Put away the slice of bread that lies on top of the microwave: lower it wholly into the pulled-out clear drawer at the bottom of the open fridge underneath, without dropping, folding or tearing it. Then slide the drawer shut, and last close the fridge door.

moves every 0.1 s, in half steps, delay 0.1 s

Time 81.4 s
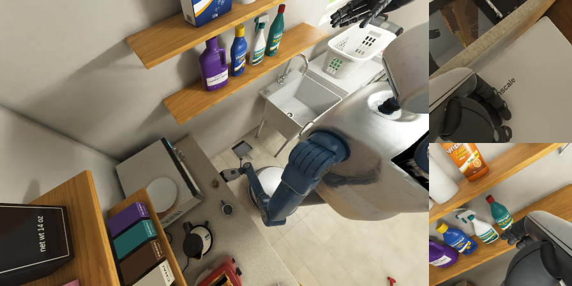C562 R632593443419550470480524595136t521484675i530649677m506649678r482650673l460647646e773629442 L483836328446581478581557515008t521449677i534419678m509420677r486443594l469445585e561743252

hold
R500498496 Lm501494503
L506496501500502500500t500503500i500497500m501490503
L521492512500508500500t500506500i500494500m500486502
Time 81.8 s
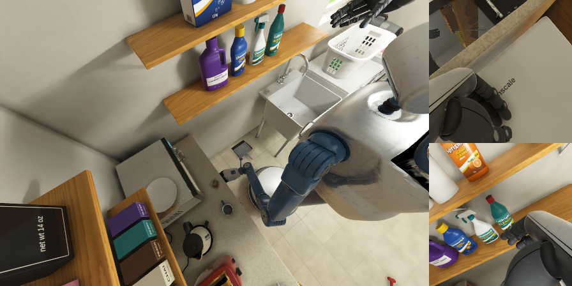C562 R632593443419550470480524595136t521484675i530649677m506649678r482650673l460647646e773629441 L483836328446582479581557515008t521449677i534419678m509420678r486443594l469445585e561743252

L536488522502514500500t500509500i500491500m500484500
L547486527502516500500t500511500i500489500
L549484528500516500500t500511500i500489500m500495499
L549486528500516500500t501511500i500489500m500496499
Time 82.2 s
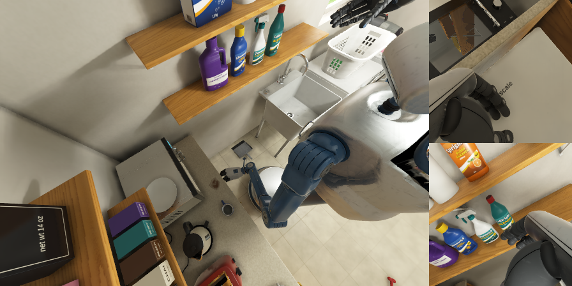C562 R632593443419550470480524595136t521484675i530649677m506649678r482650673l460647646e773629441 L489833333445581483581557509031t521458677i534409678m509402679r486443594l469445585e563742250

L540488524502514500500t501511500i500490500m500493499
L530492517502512498500t500508500i500493500
L517494510502508500500i500496500
hold
